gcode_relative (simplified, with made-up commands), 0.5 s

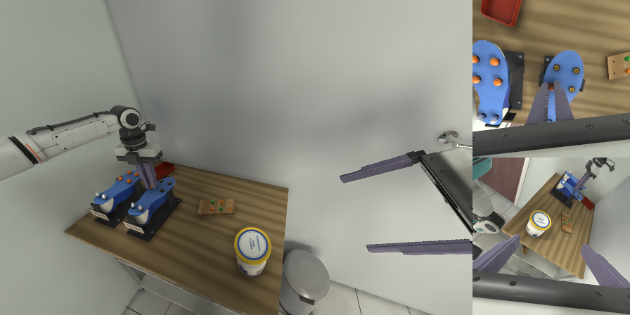R 424 -170 271, 8 78 -62, 91 20 36, 128. L 515 436 121, 0 1 -100, 19 -98 -1, 12. Base. Camera 156 21 538, 81 20 -55, 24 -97 0

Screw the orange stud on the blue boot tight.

T2 G91 G1 X0.0 Y0.0 Z0.0 A0.0 B0.0 C-0.2 S27.3
